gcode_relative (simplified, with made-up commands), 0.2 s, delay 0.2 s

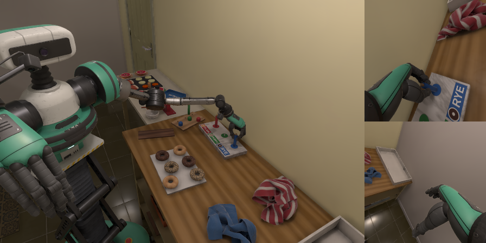R 446 -262 538, 0 0 -100, 100 0 0, 96, tips 15 -12 123, 21 106 124, 4 106 125, -13 107 122, -28 104 102. L 511 626 91, -1 2 -100, -97 -26 1, 7, tips 14 -35 124, 24 -57 125, 6 -58 124, -10 -40 58, -21 -40 52. Base. Camera 785 -367 841, -44 71 -55, 85 53 0

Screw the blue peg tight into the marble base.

T2 G91 G1 X0.3 Y-0.4 Z-0.1 A0.1 B-0.3 C-1.9 S0.0
